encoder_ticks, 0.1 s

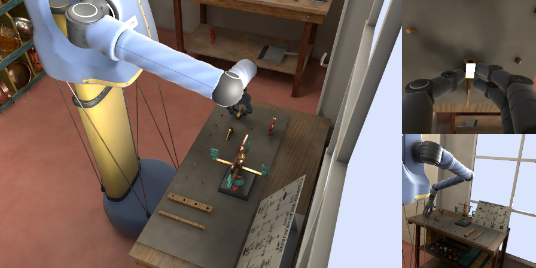R joints 78 8 -115 98 -53 -13 1, 574 183 43, -4 21 -98, -100 6 5, 15, tips 0 -18 176, 15 19 178, -15 19 178. Torso joints 904. Base. Camera 887 -1278 1413, -24 65 -72, 95 32 -3
2933,2135,737,3166,1448,1894,2054,15,0,-18,176,15,19,178,-15,19,178,904,0,0,2048

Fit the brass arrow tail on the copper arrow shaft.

2933,2135,737,3166,1448,1894,2055,7,0,-13,176,15,15,178,-15,15,178,904,0,0,2048
